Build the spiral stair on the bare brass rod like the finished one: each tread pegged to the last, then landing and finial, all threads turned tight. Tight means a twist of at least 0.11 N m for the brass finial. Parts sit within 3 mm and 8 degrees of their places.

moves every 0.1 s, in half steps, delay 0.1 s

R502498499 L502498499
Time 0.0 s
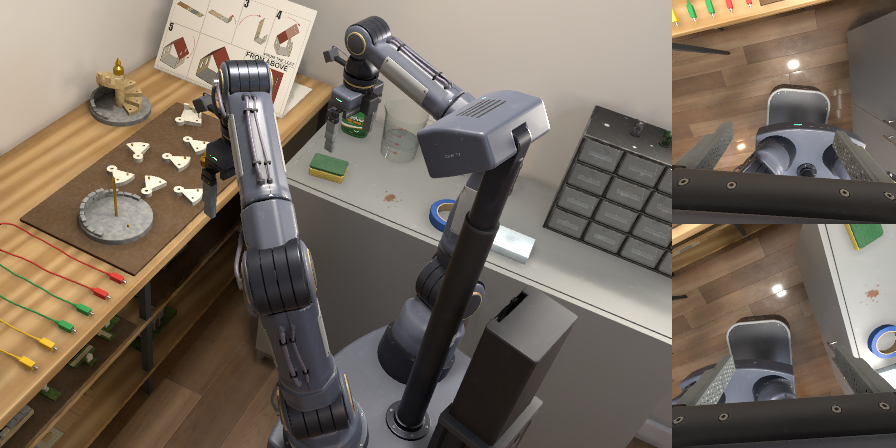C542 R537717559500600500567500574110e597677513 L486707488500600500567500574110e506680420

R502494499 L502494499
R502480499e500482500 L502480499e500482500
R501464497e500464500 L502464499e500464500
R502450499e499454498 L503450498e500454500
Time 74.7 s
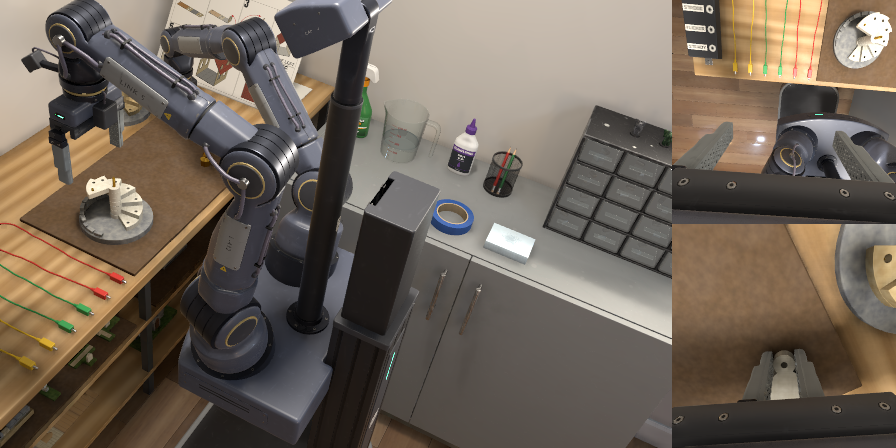C542 R436778645500600500438500578023e482686590 L428689481500600500543500590110e495660455

R501432497500530500500
R501414497500546500500e504480475
R501400495500560500500
R500396488500566500500
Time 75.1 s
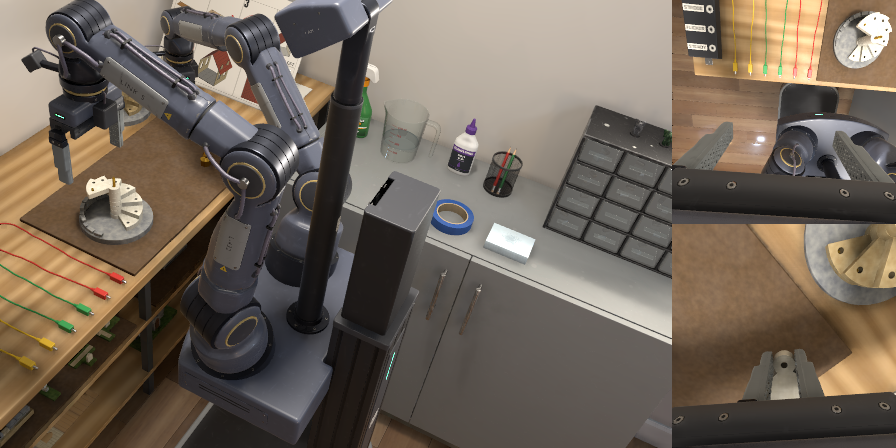C542 R436762645499600500465500594023e483682586 L428689481500600500543500590110e495660455

R497406472499570498500
R493424453499572498500
R488448428500572500500
R486468409500572500500
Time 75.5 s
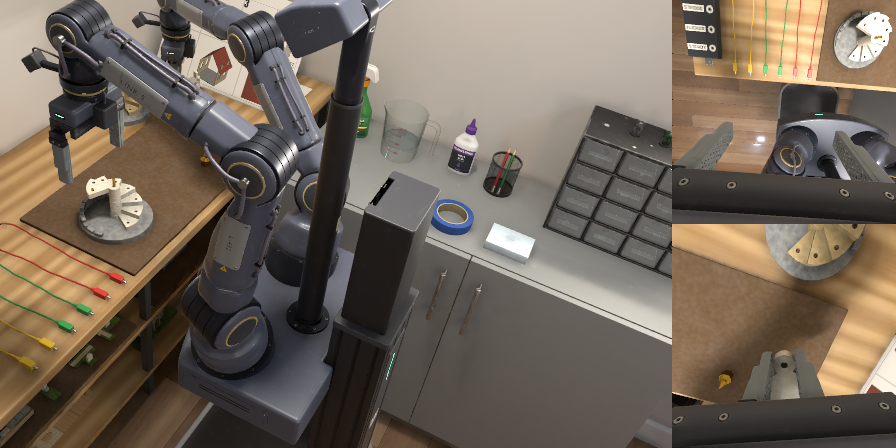C542 R434745636500600500516500599023e485676577 L428689481500600500543500590110e495660455

R485484395500570500500e508472426
R485494391500568500500e504478424
R484498389499566498500
R485500391499566498500
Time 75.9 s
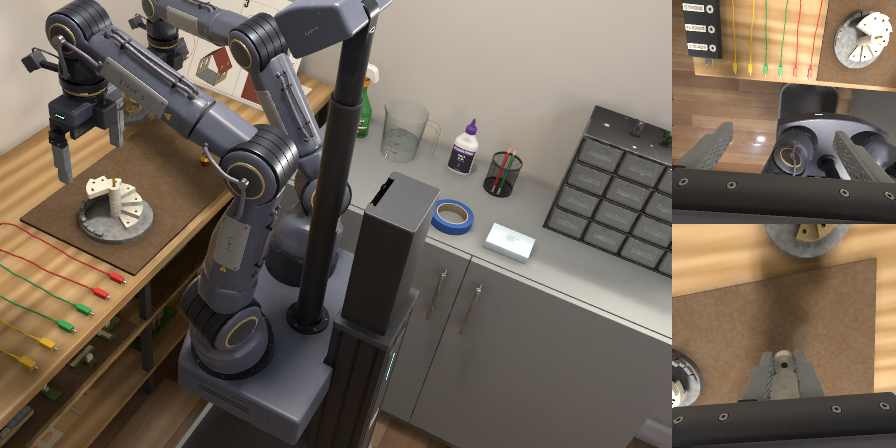C542 R430743613500600500561500579023e487671561 L428689481500600500543500590110e495660455

R485500391500566500500
R485498391500566500500
R485498391500566500500e501500423
R484498389498566501500e499504419
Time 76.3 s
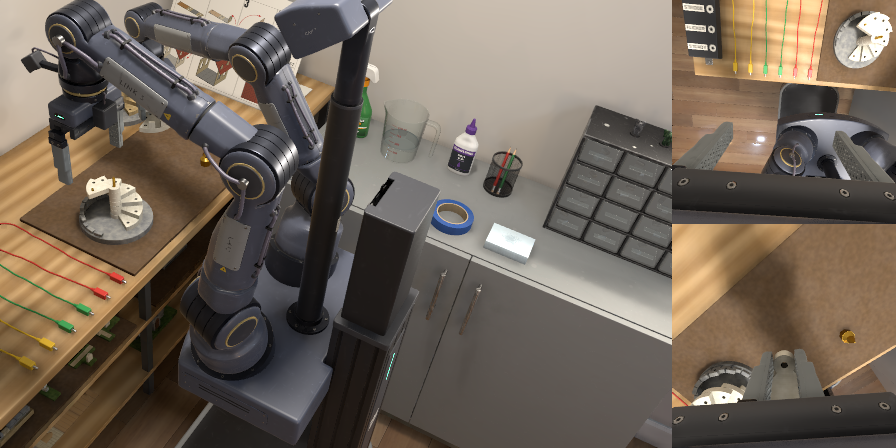C542 R426744590500600501591500542023e489669545 L428689481500600500543500590110e495660455

R483500392498564501500
R485500391500566500500
R484500389500568500500
R485498395498564501500
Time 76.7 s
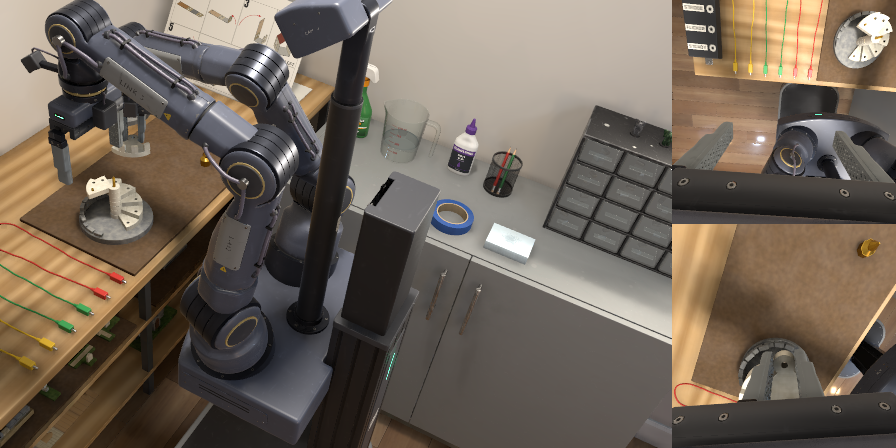C542 R422744567500600501600500495023e489672529 L428689481500600500543500590110e495660455

R486500401498560501500
R488504412500554500500e499528436
R491512438500542500500e496526449
R496516461498530501500
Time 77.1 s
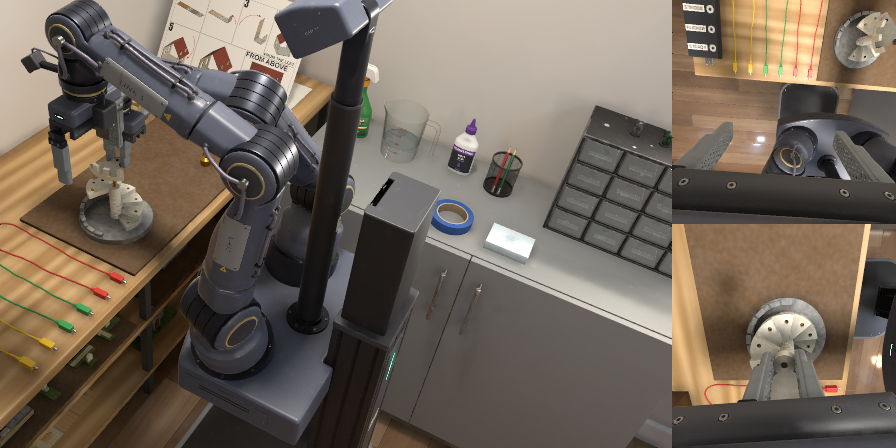C542 R419745549500600501591500458023e489677515 L428689481500600500543500590110e495660455

R499512482498516501500
hold
hold
hold
hold
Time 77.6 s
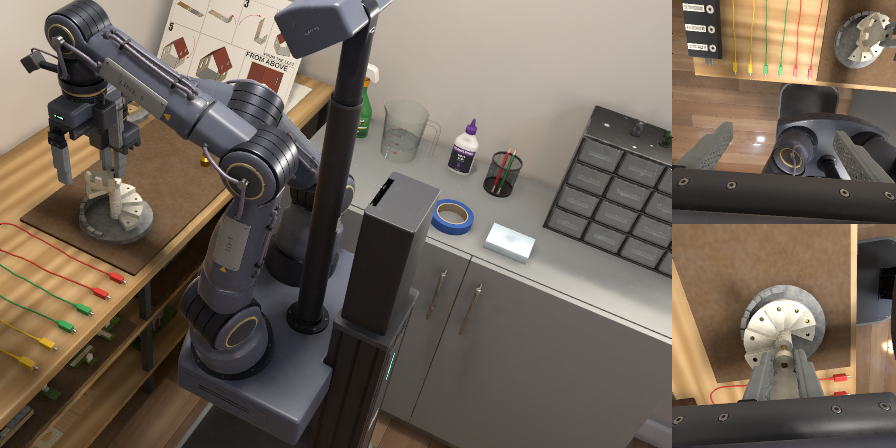C542 R418747547500600500588500452023e489678514 L428689481500600500543500590110e495660455

hold
R505498501
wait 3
R501506502
R500516504
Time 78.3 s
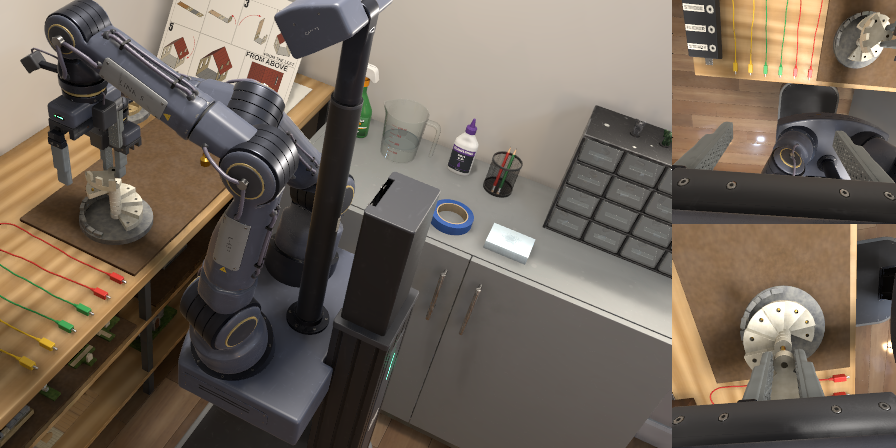C542 R419747547500600500588500452023e489678514 L428689481500600500543500590110e495660455

R499524503
R501526502
R503522501
R503518501
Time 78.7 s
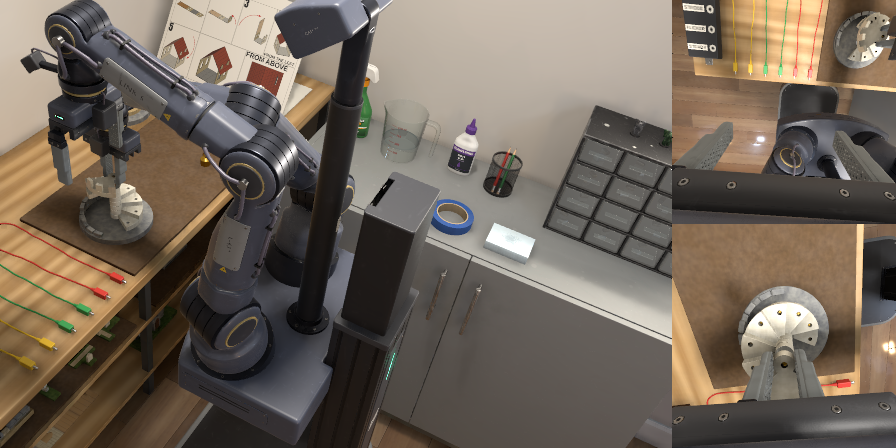C542 R418753547500600500588500452023e487679513 L428689481500600500543500590110e495660455

R502514499
R502512499
R503506501
hold
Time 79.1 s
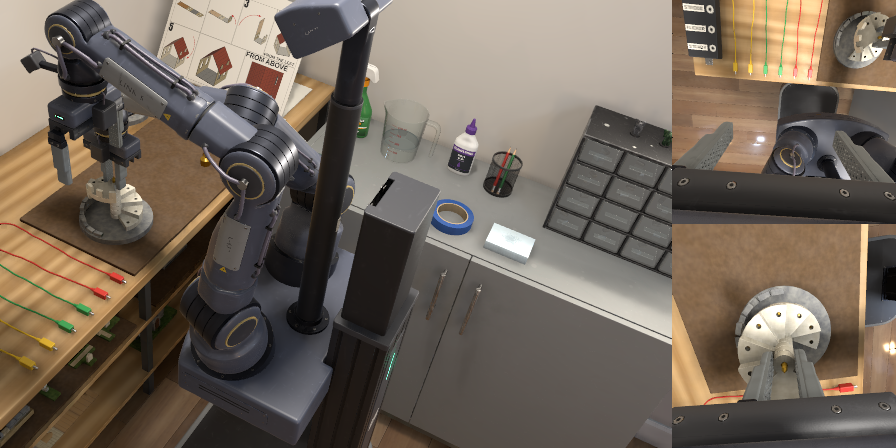C542 R418755547500600500588500452023e487680513 L428689481500600500543500590110e495660455

hold
R503498501
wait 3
R503500501500500500511
hold
hold
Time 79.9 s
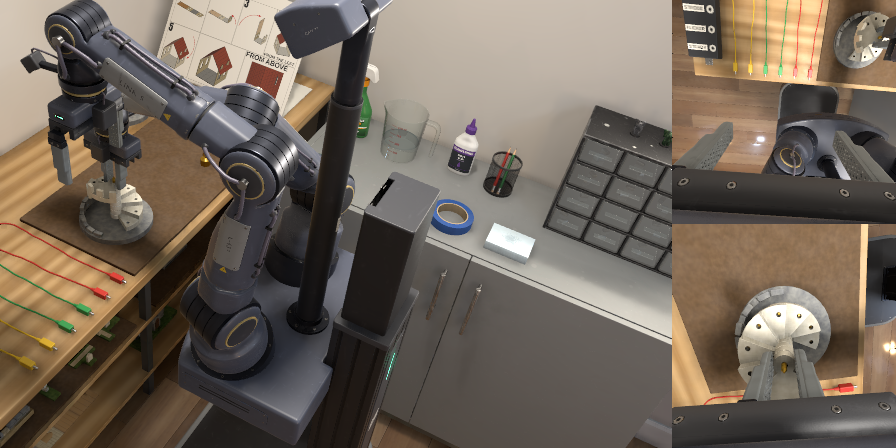C542 R419755547500600500588500452023e487679513 L428689481500600500543500590110e495660455

hold
hold
R502498499
R503490501500500500508
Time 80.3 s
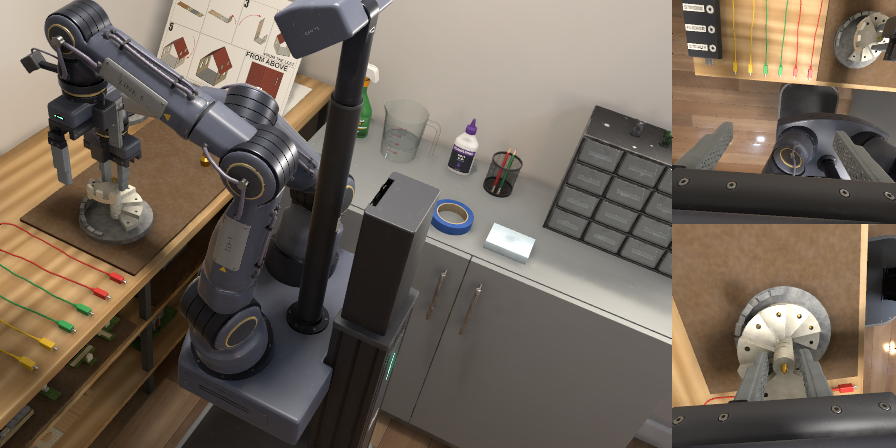C542 R418755547500600500588500452034e487680513 L428689481500600500543500590110e495660455

R502474503
R506462510500492500500
R520462526500472500500
R532470542500452500500
